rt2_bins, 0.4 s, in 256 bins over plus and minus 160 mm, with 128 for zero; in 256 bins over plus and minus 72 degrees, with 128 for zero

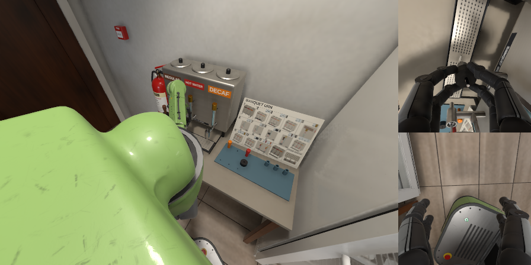R 224 -234 435, -3 -15 -99, -89 -45 9, 126, tips 18 -74 147, 18 74 147, -18 74 147, -18 -74 147. L 354 684 903, 16 6 -98, 76 63 17, 16, tips 27 11 144, 18 -21 146, -18 -11 144, -18 16 145. Base. Head 58 46. Camera 75 69 1498, 37 59 -72, 85 -53 0

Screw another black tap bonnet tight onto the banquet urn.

0 128 128 128 128 128 128 0 128 128 128 128 128 128 128 128 128 128 128 128 128 128 128 130 129 117 228 128 131 129 128 122 130 128 120 131 128 136 131 128 128 128 128 128
